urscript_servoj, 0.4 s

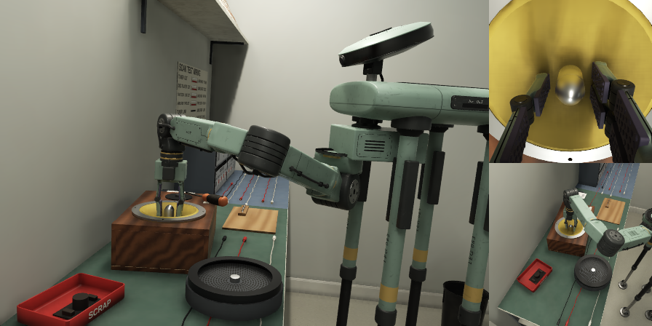R joints -49 109 83 106 69 91 37, 691 -60 130, 0 0 -100, -100 10 0, 44. Torso joints 612. Base. Camera 618 1108 462, -11 -98 -15, -99 10 7
servoj([-0.8499, 1.9083, 1.4410, 1.8500, 1.2128, 1.5929, 0.6433])
rq_move(162)
set_torso([0.612])
set_base([0.000, 0.000, 0.0000])

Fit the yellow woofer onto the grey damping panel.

servoj([-0.8479, 1.9398, 1.4008, 1.8169, 1.1726, 1.6328, 0.6563])
set_base([0.000, 0.000, 0.0001])
